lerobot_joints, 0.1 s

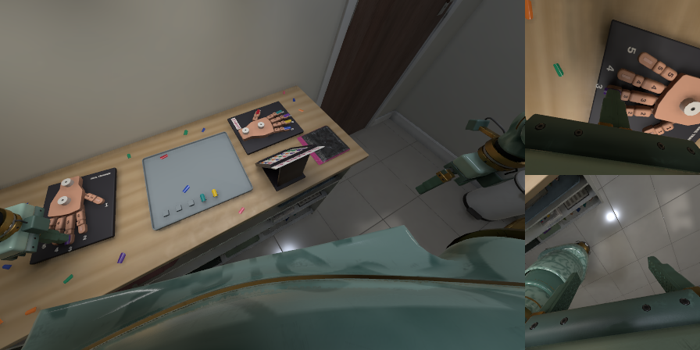R joints -47 56 57 123 115 -123 46, 237 -522 132, 0 0 -100, 0 -100 0, 110. L joints 86 91 -109 106 101 -73 -41, 332 509 46, 0 0 -100, 98 20 0, 0. Torso joints 330. Base. Camera 134 -13 548, 48 -10 -87, -21 -98 0
{"right_j1.pos": -46.5, "right_j2.pos": 55.7, "right_j3.pos": 56.8, "right_j4.pos": 123.5, "right_j5.pos": 115.1, "right_j6.pos": -122.8, "right_j7.pos": 46.2, "right_grip.pos": 100, "left_j1.pos": 86.2, "left_j2.pos": 91.3, "left_j3.pos": -108.7, "left_j4.pos": 106.2, "left_j5.pos": 101.3, "left_j6.pos": -72.7, "left_j7.pos": -41.3, "left_grip.pos": 0, "t1.pos": 329.6, "forward.pos": 0.0, "left.pos": 0.0, "turn_left.pos": 0.0}

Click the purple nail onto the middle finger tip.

{"right_j1.pos": -46.5, "right_j2.pos": 55.8, "right_j3.pos": 56.7, "right_j4.pos": 123.4, "right_j5.pos": 115.1, "right_j6.pos": -122.8, "right_j7.pos": 46.2, "right_grip.pos": 100, "left_j1.pos": 87.0, "left_j2.pos": 92.2, "left_j3.pos": -107.2, "left_j4.pos": 107.7, "left_j5.pos": 102.6, "left_j6.pos": -75.6, "left_j7.pos": -40.0, "left_grip.pos": 0, "t1.pos": 330.0, "forward.pos": -0.2, "left.pos": 0.1, "turn_left.pos": 0.0}
